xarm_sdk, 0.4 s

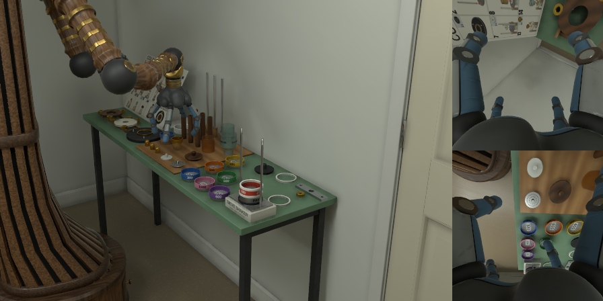R 475 -252 169, 1 0 -100, 84 -54 0, 132, tips 0 -80 179, 146 0 157, 0 72 179, -146 0 158. L 396 581 246, 39 42 -82, -23 -82 -53, 195, tips 0 110 179, 110 0 179, 0 -110 179, -110 0 179. Base. Camera -199 -2291 951, 37 85 -37, 92 -40 0
right.set_servo_cartesian([475.2, -252.3, 168.8, 179.8, -0.2, 57.3])
right.set_gripper_position(573)
right.move_thumb(0.0, -79.9, 179.2)
right.move_index(146.1, 0.0, 157.5)
right.move_middle(0.0, 71.5, 179.2)
right.move_ring(-146.1, 0.0, 157.5)
left.set_servo_cartesian([395.5, 581.2, 246.1, -147.2, -12.7, -23.8])
left.set_gripper_position(850)
left.move_thumb(0.0, 109.7, 178.8)
left.move_index(109.8, 0.0, 178.8)
left.move_middle(0.0, -109.8, 178.8)
left.move_ring(-109.8, 0.0, 178.8)
base.move(0.0, 0.0, 0.0)

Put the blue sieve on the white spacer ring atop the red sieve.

right.set_servo_cartesian([476.4, -270.7, 149.3, 179.9, 0.1, 49.7])
right.set_gripper_position(439)
right.move_thumb(0.0, -65.9, 179.2)
right.move_index(145.4, 0.0, 157.5)
right.move_middle(0.0, 51.9, 179.3)
right.move_ring(-146.4, 0.0, 157.7)
left.set_servo_cartesian([395.4, 581.3, 246.0, -147.1, -12.7, -23.8])
